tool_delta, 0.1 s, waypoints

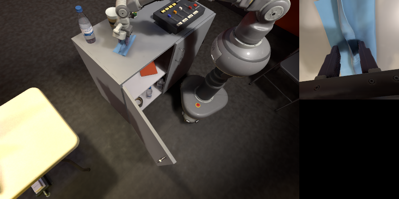R -130 694 727, -9 99 3, 94 10 -33, 38. Camera 1536, 5 90 42, 100 -5 0

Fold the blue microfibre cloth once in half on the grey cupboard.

R499505457495500500500
